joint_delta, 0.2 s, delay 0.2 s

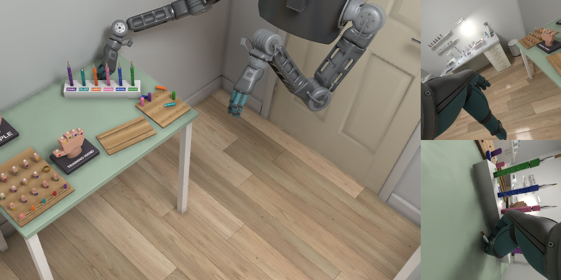R joints -15 37 32 70 89 -47 -122, 410 -685 774, 47 -44 -76, 69 72 1, 3, tips 15 34 125, 15 60 126, 6 44 74, -10 40 66. L joints 25 -9 -37 120 -16 -115 29, 460 -3 1068, 0 0 -100, -100 0 0, 96, tips 15 12 123, 21 -106 124, 4 -106 125, -13 -107 122. Torso joints 397. Base. Camera 1612 474 2301, -58 -29 -76, -52 85 7

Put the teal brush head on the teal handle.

R492504503512496499514497t502517494i503482493m500500495r500500495 B500500500
